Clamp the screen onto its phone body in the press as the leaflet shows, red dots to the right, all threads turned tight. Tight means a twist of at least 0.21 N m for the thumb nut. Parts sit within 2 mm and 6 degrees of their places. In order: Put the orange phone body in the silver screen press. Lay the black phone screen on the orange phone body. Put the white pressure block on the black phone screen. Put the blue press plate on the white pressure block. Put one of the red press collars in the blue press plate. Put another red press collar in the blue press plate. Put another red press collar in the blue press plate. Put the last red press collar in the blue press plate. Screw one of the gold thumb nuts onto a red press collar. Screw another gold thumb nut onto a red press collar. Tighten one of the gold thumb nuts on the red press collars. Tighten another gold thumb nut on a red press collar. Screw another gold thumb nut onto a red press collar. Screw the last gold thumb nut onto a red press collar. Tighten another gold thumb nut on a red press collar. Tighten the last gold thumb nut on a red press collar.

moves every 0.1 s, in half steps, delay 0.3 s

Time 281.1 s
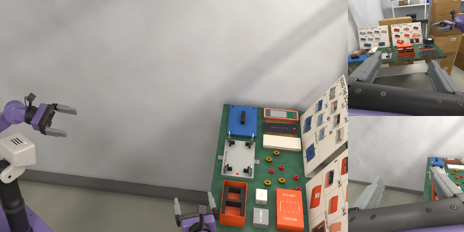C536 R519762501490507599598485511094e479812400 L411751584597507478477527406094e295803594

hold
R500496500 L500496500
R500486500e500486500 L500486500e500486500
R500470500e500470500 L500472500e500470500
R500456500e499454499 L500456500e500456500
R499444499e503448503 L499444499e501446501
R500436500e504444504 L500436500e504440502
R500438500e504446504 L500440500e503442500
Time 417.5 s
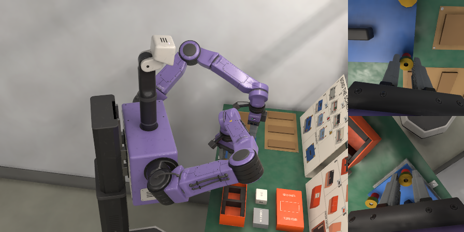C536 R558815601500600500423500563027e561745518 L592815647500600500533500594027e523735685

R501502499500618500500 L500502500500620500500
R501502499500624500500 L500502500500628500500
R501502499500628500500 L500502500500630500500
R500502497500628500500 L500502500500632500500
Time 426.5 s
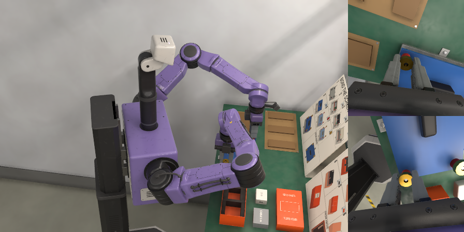C536 R558816600500600500595500468025e563749518 L592816647499600500486500401025e524741691

R500500500500632500500 L501500499499632499500e500500500
R501500499500630500500 L501500499499632499500
R501500499500630500500 L501500499499632499500
R501500499500630500500 L500500497500630500500
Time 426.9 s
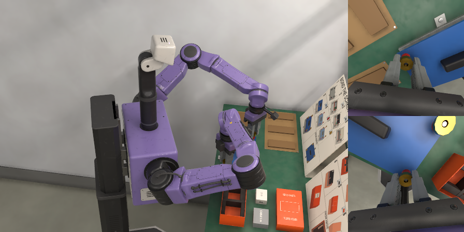C536 R558816600500600500542500409025e563750517 L592816647500600500418500442025e524742691

R501500499500632500500 L500500497500630500500
R501500499500632500500 L500500497500630500500
R501500499500632500500 L500500497500632500500
R501500499500628500500 L499500499500630500500
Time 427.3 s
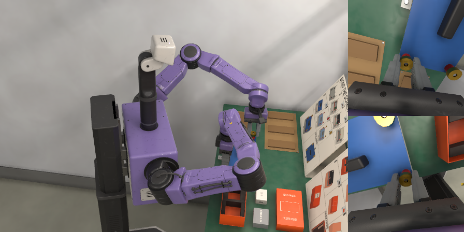C536 R558816600500600500464500407025e564752517 L592816647500600500402500520025e524742691

R501500499500620500500 L499500499500622500500
R501500499500606500500 L499500499500606500500
R501500499500572500500 L499500499500570500500
L499500499500534500500
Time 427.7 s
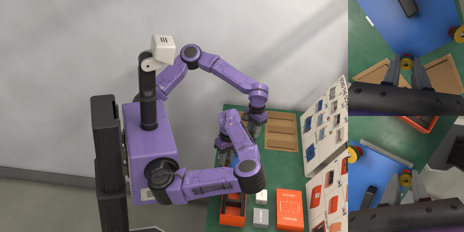C536 R558816601500600500407500462025e565755517 L592816647500600500447500585025e524743692

hold
hold
hold
R501500499500500500513 L499500499500500500513
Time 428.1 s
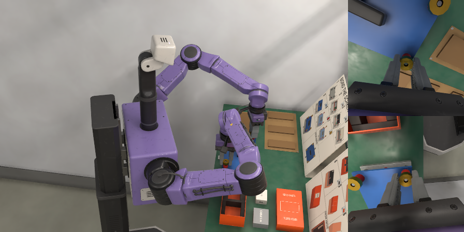C536 R558816601500600500401500511025e566757517 L592816647500600500493500600025e524743692

hold
hold
hold
R499500501500480500500 L500500500500480500500
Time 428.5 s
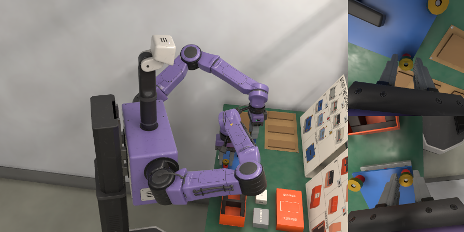C536 R558816600500600500401500512038e566757517 L592816647500600500495500600039e524743692

R499500501500446500500 L500500500500446500500
R499500499500410500500 L500500500500410500500
R499500499500386500500 L500500500500386500500
R500500500500374500500 L500498500500376500500e497492497
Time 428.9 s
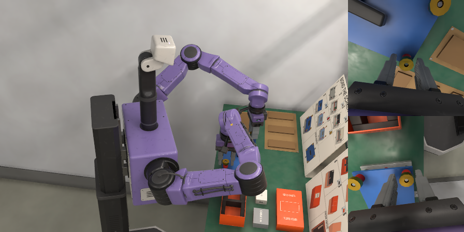C536 R558816600500600500400500505038e566757517 L592816647500600500488500599038e524743692

R500500500501370499500 L500498500500372500500
R500498500501370499500 L500500500500370500500
R499498499500370500500 L500500500500368500500
R500500500499370499500 L500500500500368500500
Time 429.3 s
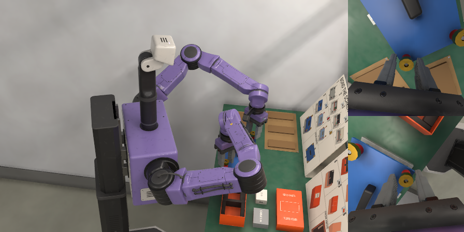C536 R558816600500600500420500440038e565754517 L592816647500600500428500569038e524743692

R500500500500370500500 L500500500500368500500
R500500500500368500500 L500500500500370500500
R500500500500368500500 L500500500500370500500
R500500500500368500500 L500500500500370500500e496492496
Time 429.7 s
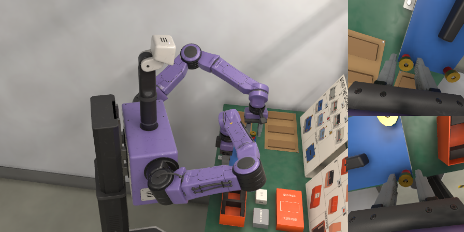C536 R558816600500600500488500401038e564752517 L592816647500600500400500494038e524742691

R500500500500370500500 L500500500500368500500
R500498500500370500500 L500500500500368500500
R500500500501370499500 L500498500501370499500
R500500500500368500500 L500500500501370499500
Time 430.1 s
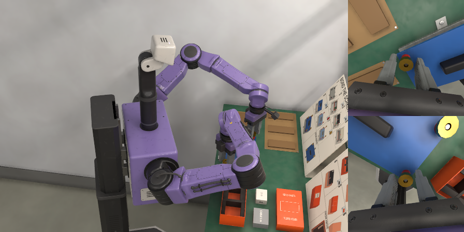C536 R558816600500600500564500424038e563750518 L592816647500600500435499424038e524742691

R500500500500368500500 L499500499500370500500
R500498500500370500500 L499500499500368500500
R500500500500370500500 L499500501500368500500
R500500500500370500500 L499500501500370500500
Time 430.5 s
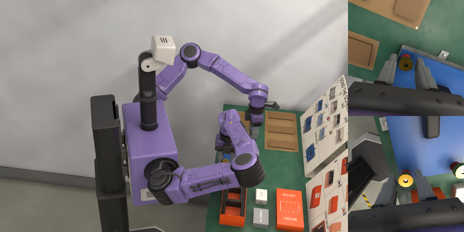C536 R558816600500600500600500494038e562748518 L592816647500600500511500401038e524741690

R500500500500368500500 L500500500500370500500e499490493
R500500500500374500500 L500498500499374501500
R500500500500384500500 L501498499500382500500
R500500500500410500500 L500500500500410500500
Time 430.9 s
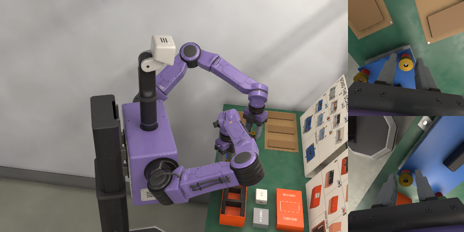C536 R558816600500600500573500568038e562747518 L592816647500600500580500440038e523740690

R500498500500448500500 L500500500500450500500
hold
hold
hold
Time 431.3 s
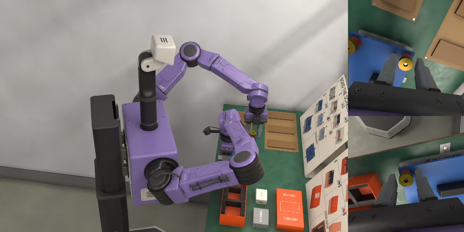C536 R558816600500600500515500599038e561746518 L592816647500600500600500502038e523738689

R500500500500502500462 L499500499500500500462
hold
R500500500500500500500
hold
hold
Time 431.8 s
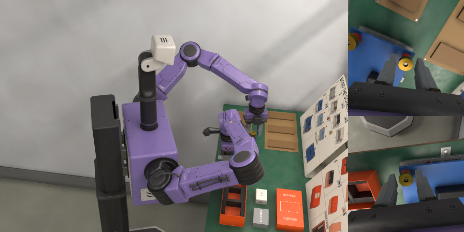C536 R558816600500600500511500599027e561746518 L592816647500600500600500506037e523738689

L500500500
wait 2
R500500500500536500500 L500500500500536500500
R500500500500574500500 L500500500500574500500
R500502500500606500500 L500500500500606500500
R500502500500620500500 L500500500500620500500
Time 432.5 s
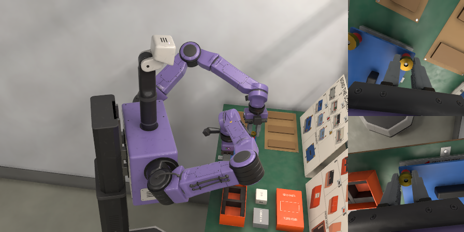C536 R558816600500600500512500599025e561746518 L592816647500600500600500505025e523738689

R500502500500628500500 L500500500500628500500
R500502500500630500500 L500500500500630500500
R500502500500630500500 L500500500500632500500
R500502500500630500500 L500500500500632500500
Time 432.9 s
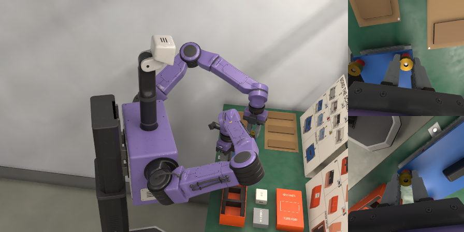C536 R558816600500600500569500572025e562746518 L592816647500600500583500444025e523739690

R500502500500632500500 L500500500500632500500
R500502500501632501500 L501500499500630500500e500500500
R500502500501632501500 L501500499500630500500
R501502501501630501500e506516497 L501500499500632500500
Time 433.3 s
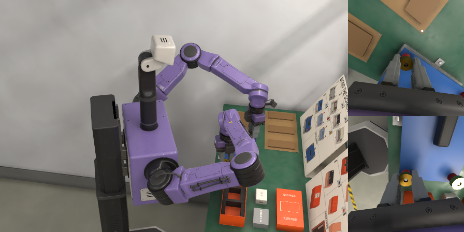C536 R558816600500600500600500500025e562747518 L592816647500600500516500401025e524741691

R501502501500630500500 L501500499499632499500
R501502501500632500500 L500500500499632499500
R503502500500632500500 L500500500499632499500
R503502500500632500500 L500500500500632500500
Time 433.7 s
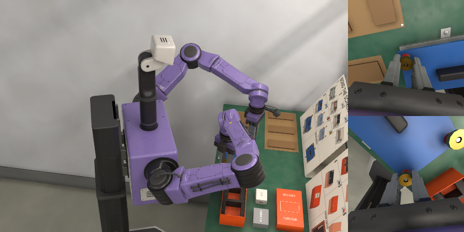C536 R557816600500600500568500427025e563749517 L592816647500600500439500421025e524741691

R503502500500630500500 L500500500500630500500
R501502499500630500500 L501500499500630500500
R501502499500632500500 L500500500500632500500
R501502499500632500500 L500500500500632500500
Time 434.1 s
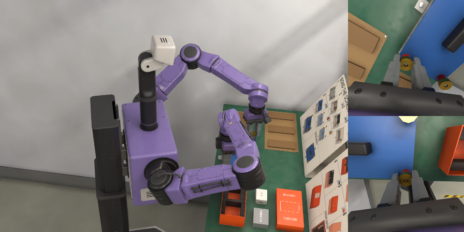C536 R557816600500600500494500400025e564751517 L592816647500600500400500490025e524742691

R501502499501632499500 L500500500500632500500
R501502499501630499500 L500500500500630500500
R501502499500622500500 L500500500500622500500
R501502499500606500500 L500500500500606500500
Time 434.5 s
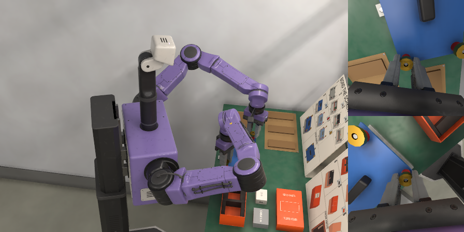C536 R557816601500600500423500436025e564753517 L592816647500600500425500566025e524743692

R501502499500570500500 L500500500500570500500
R500502497500534500500 L500500500500534500500
hold
hold
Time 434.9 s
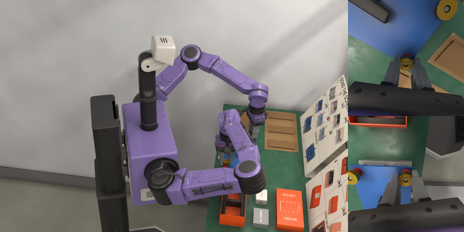C536 R558816601500600500400500502025e565755517 L592816647500600500487500599025e524744692

hold
R500502497500500500513 L500500500500500500513
hold
hold
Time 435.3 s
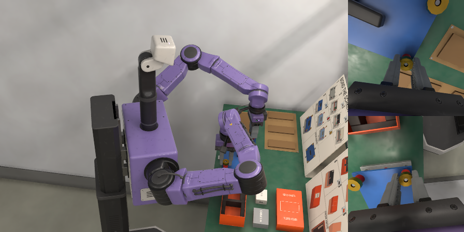C536 R558816601500600500401500511025e565756517 L592816647500600500495500600025e524744692

hold
R500498500500480500500 L499500499500480500500e499492496
R500498500500446500500 L499500499500446500500
R500500500500410500500 L500498500500412500500
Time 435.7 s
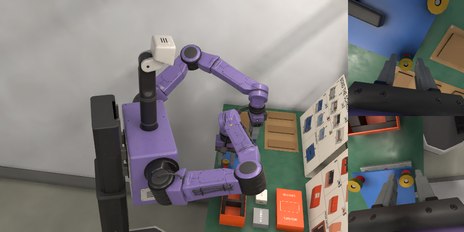C536 R558817600500600500401500511038e565756517 L592816647500600500495500600038e524744692

R500500500500386500500 L500498500500388500500
R500500500500376500500 L500500500500376500500
R500500500500370500500 L500500500500370500500
R500500500500370500500 L500500500500368500500
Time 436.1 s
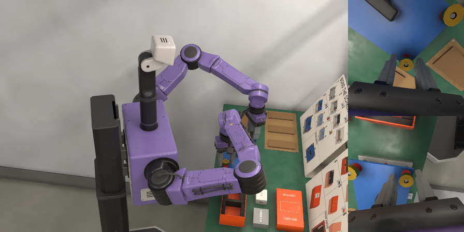C536 R558816600500600500403500475038e565755517 L592816647500600500460500592038e524743692

R500500500500368500500 L500500500500368500500
R500498500500370500500 L500500500500370500500
R500498500500370500500 L500500500500370500500
R500500500500370500500 L500500500500370500500
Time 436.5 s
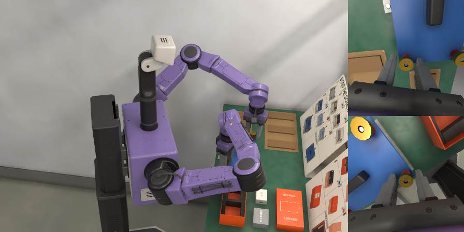C536 R558817600500600500450500413038e564752517 L592816647500600500406500535038e524743692

R500500500500368500500 L500500500500368500500
R500500500500368500500 L500500500501368499500e497490494
R499500501500368500500 L500500500501370499500
R500500500501370499500 L499500499500370500500
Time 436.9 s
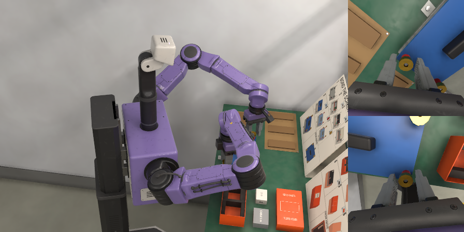C536 R558816600500600500529500404038e563750517 L592816647500600500410499457038e524742691

R500500500500370500500 L500498500500370500500
R500500500500370500500 L500498500500368500500
R500500500500368500500 L500500500500368500500
R500500500500368500500 L500500500500370500500
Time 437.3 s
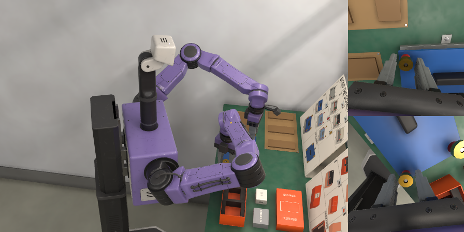C536 R558816600500600500589500455038e563748518 L592816647500600500470500405038e524741691

R500500500500370500500 L499500499500370500500
R500500500500370500500 L500500500500370500500
R499500499500370500500 L500500500500368500500e499488490
R499498499500374500500 L500500500500374500500
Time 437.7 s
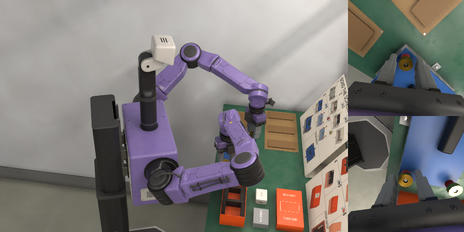C536 R558816600500600500594500535038e562747518 L592816647500600500548500413038e524741690

R500498500500382500500 L500498500500384500500
R500498500500410500500 L500500500500410500500
R500500500500448500500 L500500500500448500500
hold
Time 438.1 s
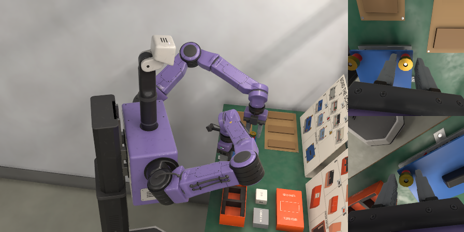C536 R558816600500600500541500591038e562746518 L592816647500600500596500474038e523739689

R500500500
hold
R500500500500502500462 L499500499500500500462
hold
